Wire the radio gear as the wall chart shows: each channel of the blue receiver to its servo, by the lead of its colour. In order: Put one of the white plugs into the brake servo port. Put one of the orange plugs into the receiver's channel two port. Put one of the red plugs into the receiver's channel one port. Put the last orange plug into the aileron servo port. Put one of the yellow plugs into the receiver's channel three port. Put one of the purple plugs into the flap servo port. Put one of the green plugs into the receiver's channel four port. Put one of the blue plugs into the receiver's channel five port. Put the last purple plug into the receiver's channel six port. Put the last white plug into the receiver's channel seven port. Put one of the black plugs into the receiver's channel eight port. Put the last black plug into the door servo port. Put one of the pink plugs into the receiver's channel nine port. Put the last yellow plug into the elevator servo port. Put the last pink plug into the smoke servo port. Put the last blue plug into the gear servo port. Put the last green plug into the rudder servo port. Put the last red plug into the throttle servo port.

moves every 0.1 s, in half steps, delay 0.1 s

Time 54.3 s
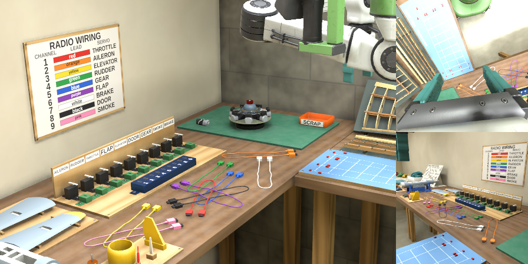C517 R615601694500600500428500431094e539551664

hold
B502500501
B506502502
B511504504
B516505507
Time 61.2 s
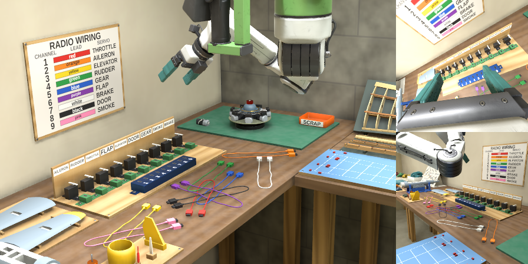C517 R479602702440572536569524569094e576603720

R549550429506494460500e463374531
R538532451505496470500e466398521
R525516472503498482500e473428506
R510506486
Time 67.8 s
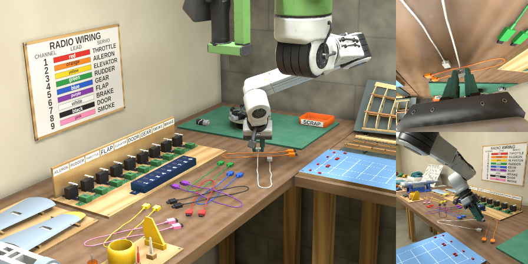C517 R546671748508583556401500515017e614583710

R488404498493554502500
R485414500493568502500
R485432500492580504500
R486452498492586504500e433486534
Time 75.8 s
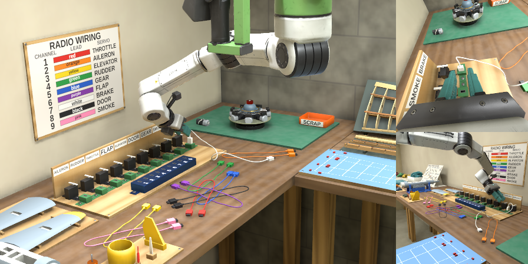C517 R484660770538562569587500451028e531573721

R577462480472452510500
R594480487466444508500
R595492490463440505500
R591500489460438502500
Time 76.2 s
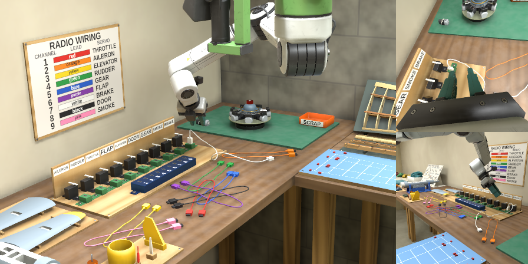C517 R498653766513575564598499481028e556559726

R589502490458438500500e635458477
R580502493464444495500e604468474
R568502496471450493500e582490477
R564502495471452491500e575510479
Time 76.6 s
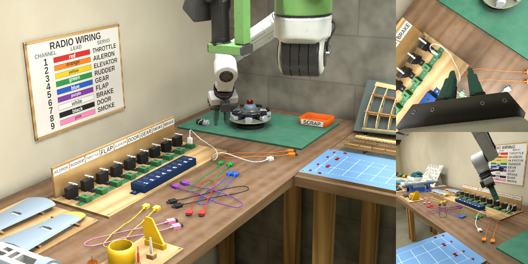C517 R516653764491591541597498525028e585550722

R568502496472450489500e577538480
R570504497473448487500e575566481
R575504494472444481500e553556485
R582504492472440475500
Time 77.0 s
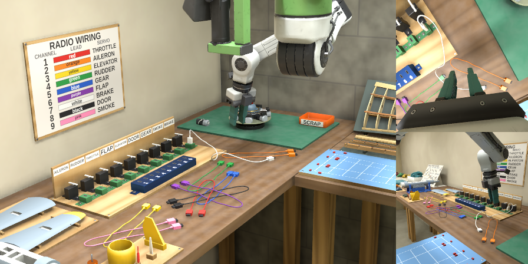C517 R531654763489598517581499559028e602557718

R586506491475438471500
R591508490478438468500
R593518491483440466500
R592528493487442467500
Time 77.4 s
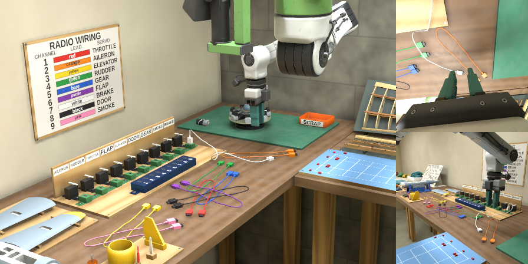C517 R550655761506600496547500588028e604561717

R584538492492450470500
R571542493495460475500
R550536494497474482500
R532528497499484489500
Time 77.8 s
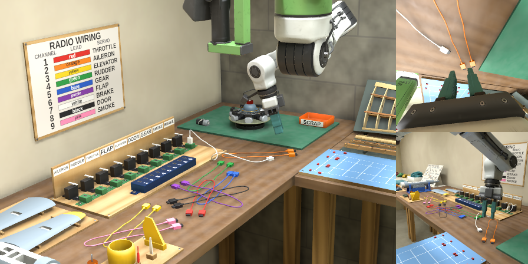C517 R568663759529595496511501599028e603561717

R517516499
hold
hold
hold
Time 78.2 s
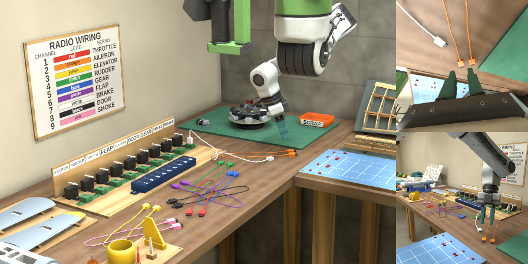C517 R572667759534594498504501600028e603562718

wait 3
R507512498501498490497e490516505
R511528497500498479500e475536513
R514546496499498470500
R516552496500496466500
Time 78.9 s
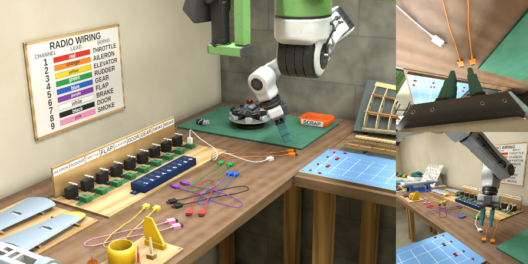C517 R573670758541591498503500600028e601566719

R510550495499496475500e468564509
R505536497500498485500e494566498
R504524499e504542495
R500512500e503522497
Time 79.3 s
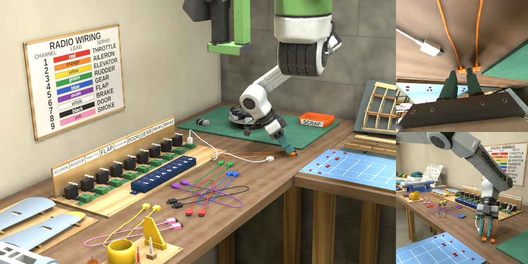C517 R576680758557582499502501600025e594579721

R500504500
hold
hold
R500498500500500500475
